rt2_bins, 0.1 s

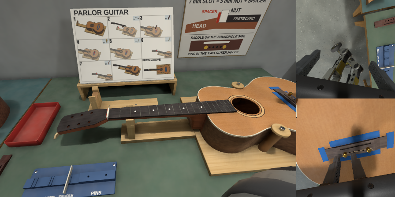R 155 -670 975, 0 0 -100, 91 -42 0, 24. L 269 328 1033, 0 -1 -100, 65 -76 1, 110. Base. Head -30 41. Camera 113 -42 1282, 65 -38 -66, -50 -87 0

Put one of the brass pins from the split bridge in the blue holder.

0 128 128 124 128 128 128 200 128 128 128 128 128 128 0 128 128 128 128 128
